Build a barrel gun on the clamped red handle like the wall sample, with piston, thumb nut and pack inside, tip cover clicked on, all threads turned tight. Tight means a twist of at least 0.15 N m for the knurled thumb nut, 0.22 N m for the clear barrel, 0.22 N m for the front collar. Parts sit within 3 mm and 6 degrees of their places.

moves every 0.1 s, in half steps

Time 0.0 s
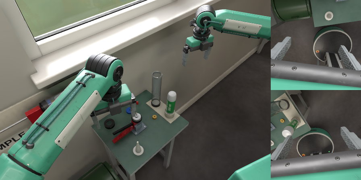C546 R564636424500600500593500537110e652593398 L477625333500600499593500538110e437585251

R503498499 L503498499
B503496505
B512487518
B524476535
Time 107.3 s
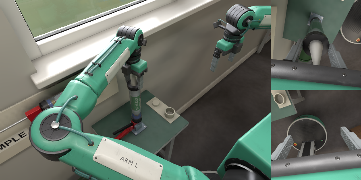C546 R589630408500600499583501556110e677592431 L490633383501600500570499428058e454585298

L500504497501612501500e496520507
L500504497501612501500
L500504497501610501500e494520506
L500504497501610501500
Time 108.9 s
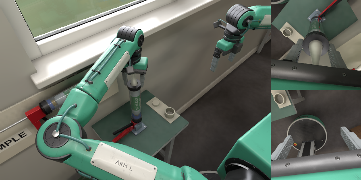C546 R589630408500600499583501556110e678592431 L490633383500600500402500520058e451597301

hold
L500500497
hold
L500500497500472500500
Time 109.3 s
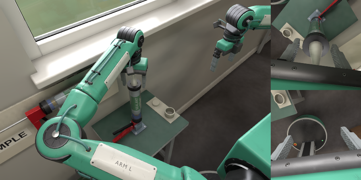C546 R589630408500600499583501556110e677592431 L490633383500600500402500520072e451597301

L501500499500426500500e503488500
L501500499499394499500
L503498500499382499500e504482499
L500498500500380500500
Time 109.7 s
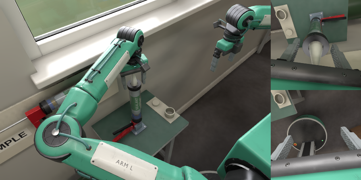C546 R589630408500600499583501556110e677592431 L491633383500600499411500455072e452594301

L501498499500380500500e503482494
L501500499500380500500
L500500497500380500500e504484499
L501498499500380500500
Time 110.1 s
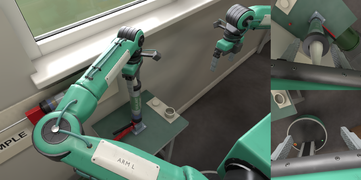C546 R589630408500600499583501556110e677592431 L491633383500600500479500402072e453590300

L501498499500380497500e506480497
L501498499500380497500
L500500497500380500500e506480497
L500500497500382500500
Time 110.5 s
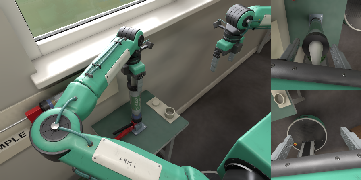C546 R589630408500600499583501556110e678592431 L490633383500600500562500422072e454586298

L501498499500380500500e508478500
L501498499499380499500
L501498499499380499500e508478497
L501500499501380499500
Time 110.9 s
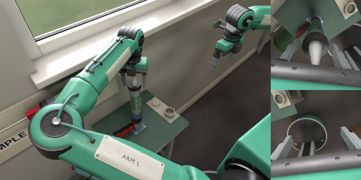C546 R589630408500600499583501556110e678592431 L491633383500600500600500498072e455581297

L500498497500380500500e510476498
L500498497500382500500
L501500499500380500500e513474498
L501500499501380499500
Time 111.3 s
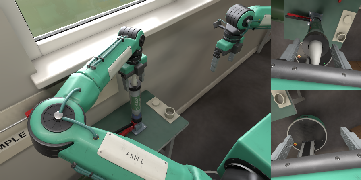C546 R589630408500600499583501556110e677592431 L491633383499600500565500576072e457576297

L500498497501380499500e513474498
L500498497500380497500
L501498499499380499500e517470503
L501498499500382500500
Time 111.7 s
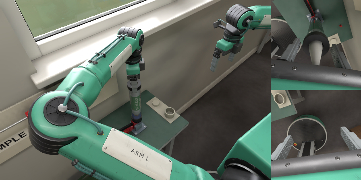C546 R589630408500600499583501556110e677592431 L491633383500600500482500598072e460570296

L501500499500382500500e520468500
L501500499501406499500
L500498497500452500500
hold
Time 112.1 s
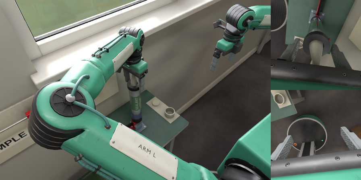C546 R589630408500600499583501556110e677592431 L491633383500600500427500568072e463565295

hold
hold
L501498499500502500480
hold
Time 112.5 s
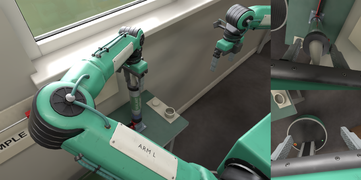C546 R589630408500600499583501556110e677592431 L491633383500600499427500568058e463565295

hold
hold
L500500497501526501500
L500500497501572501500e489520503
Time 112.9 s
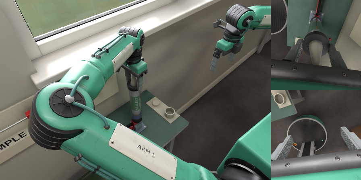C546 R589630408500600499583501556110e677592431 L491633383500600500437500578059e463565295

L500500497500604500490
L500500497501616501500e483532506
L500498497501618501500
L501498499501618501500e485530507
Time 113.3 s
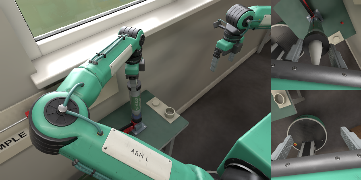C546 R589630408500600499583501556110e678592431 L491633383500600500517500599058e460571296

L501498499500618500500
L500498500500618500500e487528507
L500498500500618500500
L500498500501618501500e490524504
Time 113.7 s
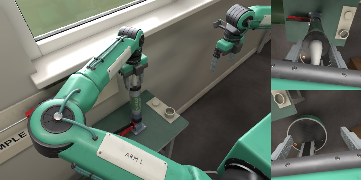C546 R589630408500600499583501556110e677592431 L490633383500600500586500551058e457578297

L500498500503618500500
L501498499501618501500e492524506
L501498499501618501500
L503498500500618500500e494522509
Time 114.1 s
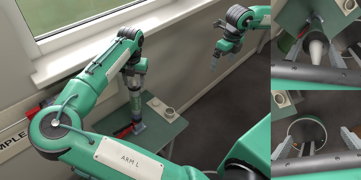C546 R589630408500600499583501556110e677592431 L490633383500600500594500467058e455583297

L503498500501618501500
L503498500501618501500e494520509
L503500500501618501500
L504498499501618501500e496520507
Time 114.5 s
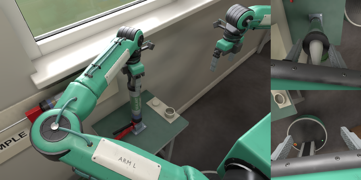C546 R589630408500600499583501556110e677592431 L490633383500600499536499407058e453587299

L504498499501620501500
L504498499501620501500e497518509
L503498497503618500500
L503498497501618499500e496518504
